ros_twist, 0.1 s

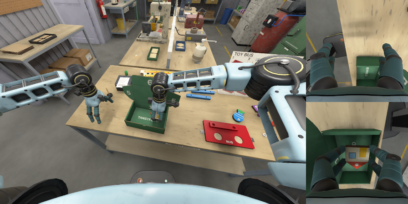R 423 -29 959, -1 -1 -100, -97 23 1, 50, tips 19 -32 131, 19 35 131, -19 35 131, -19 -35 131. L 432 268 991, 0 0 -100, 97 -23 0, 112, tips 19 66 131, 19 -66 131, -19 -66 131, -19 66 131. Base. Head 0 52. Camera 129 1 1444, 62 0 -79, 0 -100 0

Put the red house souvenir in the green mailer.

right_twist: {linear: {x: 0.026, y: -0.008, z: -0.197}, angular: {x: 0.03, y: -0.01, z: 0.04}}
right_gripper: {position: 0.036}
right_thumb: {thumb_x: 0.000, thumb_y: 0.000, thumb_z: 0.000}
right_index: {index_x: 0.000, index_y: 0.000, index_z: 0.000}
right_middle: {middle_x: 0.000, middle_y: 0.000, middle_z: 0.000}
right_ring: {ring_x: 0.000, ring_y: 0.000, ring_z: 0.000}
left_twist: {linear: {x: 0.000, y: 0.000, z: 0.000}, angular: {x: 0.00, y: 0.00, z: 0.00}}
left_gripper: {position: 0.112}
left_thumb: {thumb_x: 0.000, thumb_y: 0.000, thumb_z: 0.000}
left_index: {index_x: 0.000, index_y: 0.000, index_z: 0.000}
left_middle: {middle_x: 0.000, middle_y: 0.000, middle_z: 0.000}
left_ring: {ring_x: 0.000, ring_y: 0.000, ring_z: 0.000}
cmd_vel: {linear: {x: 0.000, y: 0.000}, angular: {z: 0.00}}
head: {pan: 0.00, tilt: 0.00}
